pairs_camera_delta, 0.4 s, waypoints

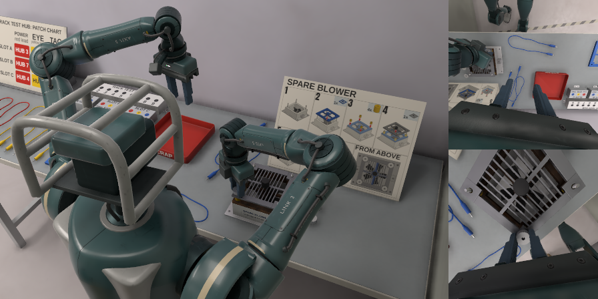R 38 114 1170, 6 75 66, 51 55 -67, 24. L -115 -142 1101, 8 74 66, -78 -36 51, 42. Base. Camera 968, -7 -75 -66

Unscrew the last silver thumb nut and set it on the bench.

R: position x=+0 y=+0 z=+0 rotation rx=-2.9 ry=-36.4 rz=-31.9 grip=-8 | L: position x=+0 y=+0 z=+0 | base forward=+0 left=+0 turn_left=+0.0
